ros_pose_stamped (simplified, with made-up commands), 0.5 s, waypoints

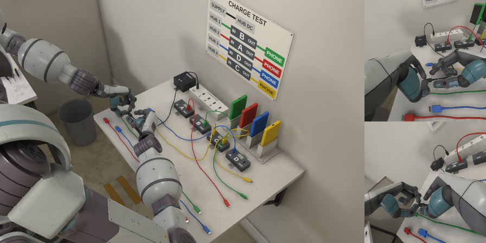R 508 234 850, -19 92 -35, 98 19 -4, 11, tips 22 36 154, 23 80 155, 9 55 93. L 501 276 841, 9 -33 -94, -96 -27 0, 0, tips 26 -45 133, 28 -70 136, 9 -56 78. Base. Camera 73 -696 1882, 41 55 -73, 80 -60 0
right_pose: {position: {x: 0.5076, y: 0.2335, z: 0.8499}, orientation: {x: -0.532, y: -0.626, z: -0.352, w: 0.448}}
right_gripper: {position: 0.0107}
right_thumb: {thumb_x: 0.0215, thumb_y: 0.0362, thumb_z: 0.1536}
right_index: {index_x: 0.0232, index_y: 0.0800, index_z: 0.1551}
right_middle: {middle_x: 0.0088, middle_y: 0.0547, middle_z: 0.0928}
left_pose: {position: {x: 0.5012, y: 0.2763, z: 0.8411}, orientation: {x: 0.784, y: -0.595, z: 0.139, w: 0.106}}
left_gripper: {position: 0.0000}
left_thumb: {thumb_x: 0.0256, thumb_y: -0.0446, thumb_z: 0.1333}
left_index: {index_x: 0.0280, index_y: -0.0702, index_z: 0.1355}
left_middle: {middle_x: 0.0086, middle_y: -0.0560, middle_z: 0.0784}
base: {forward: 0.0000, left: 0.0000, turn_left: 0.000}

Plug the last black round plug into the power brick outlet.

right_pose: {position: {x: 0.5045, y: 0.2474, z: 0.8422}, orientation: {x: -0.531, y: -0.623, z: -0.353, w: 0.452}}
right_gripper: {position: 0.0113}
right_thumb: {thumb_x: 0.0214, thumb_y: 0.0358, thumb_z: 0.1539}
right_index: {index_x: 0.0230, index_y: 0.0795, index_z: 0.1550}
right_middle: {middle_x: 0.0087, middle_y: 0.0547, middle_z: 0.0927}
left_pose: {position: {x: 0.5013, y: 0.2764, z: 0.8411}, orientation: {x: 0.784, y: -0.595, z: 0.139, w: 0.106}}
left_gripper: {position: 0.0003}
left_thumb: {thumb_x: 0.0268, thumb_y: -0.0522, thumb_z: 0.1298}
left_index: {index_x: 0.0290, index_y: -0.0628, index_z: 0.1315}
left_middle: {middle_x: 0.0086, middle_y: -0.0560, middle_z: 0.0782}
base: {forward: 0.0000, left: 0.0001, turn_left: 0.000}
